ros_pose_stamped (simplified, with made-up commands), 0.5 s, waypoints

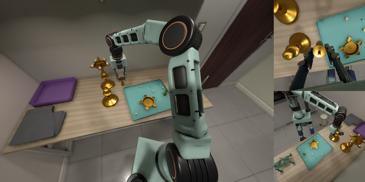R 467 372 1014, 0 -1 -100, 48 -88 1, 38. Base. Camera -6 151 1504, 61 13 -78, 21 -98 0
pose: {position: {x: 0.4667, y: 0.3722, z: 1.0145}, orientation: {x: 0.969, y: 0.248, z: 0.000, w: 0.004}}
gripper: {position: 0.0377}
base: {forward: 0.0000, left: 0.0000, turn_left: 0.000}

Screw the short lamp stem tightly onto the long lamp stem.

pose: {position: {x: 0.4047, y: 0.4655, z: 1.0561}, orientation: {x: 0.942, y: 0.335, z: -0.002, w: 0.004}}
gripper: {position: 0.0286}
base: {forward: -0.0002, left: -0.0003, turn_left: 0.000}
